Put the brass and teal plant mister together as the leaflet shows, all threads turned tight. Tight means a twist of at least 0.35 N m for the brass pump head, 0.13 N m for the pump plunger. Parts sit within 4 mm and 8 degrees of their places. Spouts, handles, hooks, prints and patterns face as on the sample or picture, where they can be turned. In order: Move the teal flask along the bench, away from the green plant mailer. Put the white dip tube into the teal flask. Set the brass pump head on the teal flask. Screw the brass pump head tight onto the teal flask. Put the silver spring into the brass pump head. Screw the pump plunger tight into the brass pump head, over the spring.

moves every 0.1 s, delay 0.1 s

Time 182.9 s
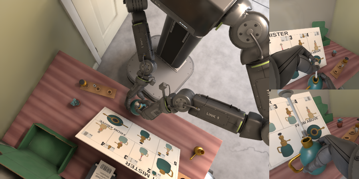C580 R502764274523554419404500472068t513496605i518576606m503578606r490576603l476576592e501718386 L503723273448576539560500580003t513472605i513449606m505462553r491465547l482465543e606665250

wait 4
L499500502
hold
hold
hold
L500502502499499499500
L501505503498499499500
L502508503
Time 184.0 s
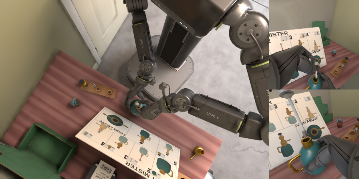C580 R502764274523554419404500472068t513496605i518576606m503578606r490576603l476576592e501718386 L503723273448576539560500580003t513472605i513449606m505462553r491465547l482465543e605665250

L501511502498500500500
L501515501
L500521501e495509502
L500531501e493513503
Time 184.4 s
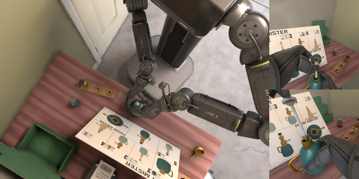C580 R502764274523554419404500472068t513496605i518576606m503578606r490576603l476576592e501718386 L503727274448577537560502580003t513472605i513449606m505462553r491465547l482465543e605668250

L500539502
L500541502
L501538502
L501530501
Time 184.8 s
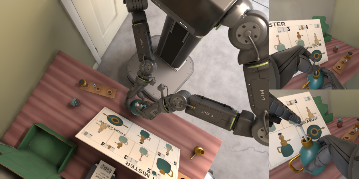C580 R502764274523554419404500472068t513496605i518576606m503578606r490576603l476576592e501718386 L503738274448577537560502580003t513472605i513449606m505462553r491465547l482465543e603673252

L500521502
L500512501
hold
hold
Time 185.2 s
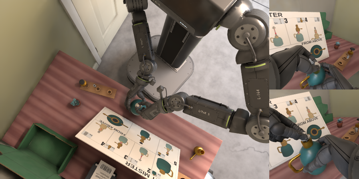C580 R502764274523554419404500472068t513496605i518576606m503578606r490576603l476576592e501718386 L504746274448577537560502580003t513472605i513449606m505462553r491465547l482465543e602677254

hold
hold
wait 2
Lt501488496i502512496m500500501r500499500l500500501
Lt501495498i501504498m500502503r500500503l501501503
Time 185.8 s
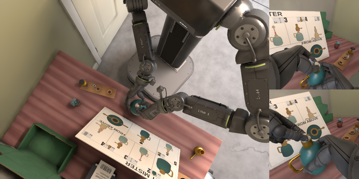C580 R502764274523554419404500472068t513496605i518576606m503578606r490576603l476576592e501718386 L504746274448577537560502580003t513472605i513449606m505462553r491465547l482465543e602678254

Lt500504499i500496499m500500505r500501507l501502506
Lt500507500i499493500m500501505l500501504
Lt500508500i499493500r500500502
Lm500500502r500500502l500500501
